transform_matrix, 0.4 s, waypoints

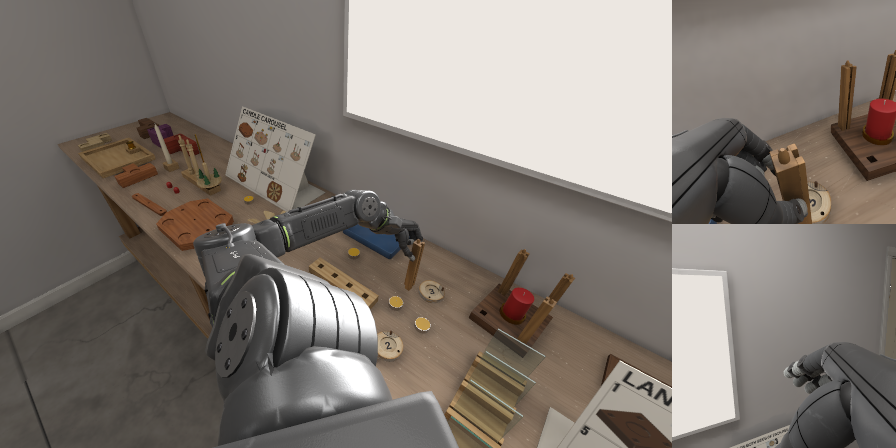R 509 -215 745, 37 69 -62, 92 -19 33, 81, tips 13 -10 103, 18 89 104, 3 89 105, -11 90 102, -24 88 86. L 384 562 175, 27 -45 -85, -85 -53 0, 7, tips 13 -26 104, 14 -54 105, 5 -38 53, -9 -35 48, -18 -34 44. Base. Head 77 40. Camera 72 84 721, 18 75 -64, 97 -23 0
right matrix: -0.110 0.923 0.368 0.509 0.695 -0.193 0.693 -0.215 0.711 0.332 -0.620 0.745; gripper: 0.081; thumb: 0.013 -0.010 0.103; index: 0.018 0.089 0.104; middle: 0.003 0.089 0.105; ring: -0.011 0.090 0.102; little: -0.024 0.088 0.086
left matrix: 0.449 -0.850 0.274 0.384 -0.723 -0.526 -0.449 0.562 0.526 0.003 -0.851 0.175; gripper: 0.007; thumb: 0.013 -0.026 0.104; index: 0.014 -0.054 0.105; middle: 0.005 -0.038 0.053; ring: -0.009 -0.035 0.048; little: -0.018 -0.034 0.044
base: 0.000 0.000 0.000
head: 1.335 0.696

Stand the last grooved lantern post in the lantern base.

right matrix: -0.111 0.923 0.368 0.509 0.695 -0.192 0.693 -0.215 0.710 0.333 -0.621 0.745
left matrix: 0.403 -0.880 0.252 0.515 -0.751 -0.475 -0.460 0.477 0.524 -0.004 -0.852 0.187; gripper: 0.000; thumb: 0.014 -0.036 0.101; index: 0.015 -0.045 0.102; ring: -0.008 -0.034 0.048; little: -0.017 -0.034 0.044
